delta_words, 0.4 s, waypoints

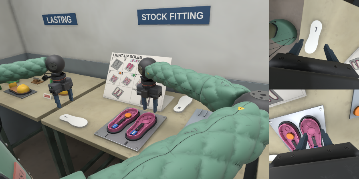R 35 486 818, 0 100 0, 84 0 -55, 46. L -400 460 898, 0 100 0, 50 0 87, 71. Base. Camera 574, -3 42 91, 100 8 0

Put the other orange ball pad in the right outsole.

R right 152 down 24 near 71 tipaway 0 L left 1
